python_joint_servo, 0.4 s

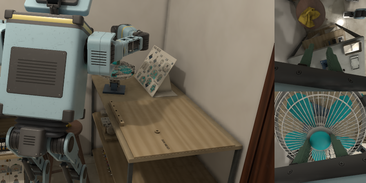R joints 115 32 -91 71 92 -90 90, 609 -228 210, -1 1 -100, -78 -63 0, 51. L joints 116 48 -87 111 94 -94 -37, 464 220 240, 0 0 -100, -98 17 0, 32. Torso joints 437. Base. Camera -1245 -502 754, 93 6 -37, 9 -99 7
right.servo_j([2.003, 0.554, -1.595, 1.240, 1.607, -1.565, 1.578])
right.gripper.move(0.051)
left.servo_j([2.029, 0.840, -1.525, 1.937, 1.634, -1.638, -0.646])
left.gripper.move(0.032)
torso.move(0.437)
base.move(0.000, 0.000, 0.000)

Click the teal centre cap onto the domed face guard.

right.servo_j([1.997, 0.553, -1.596, 1.238, 1.603, -1.561, 1.578])
right.gripper.move(0.041)
left.servo_j([2.027, 0.840, -1.526, 1.937, 1.634, -1.637, -0.646])
